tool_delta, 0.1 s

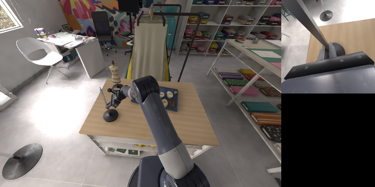R -268 647 489, -74 67 -11, -14 1 99, 10. Base. Head 6 45. Camera 1534, 0 71 70, 100 0 0

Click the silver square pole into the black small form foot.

R498500501500500500491
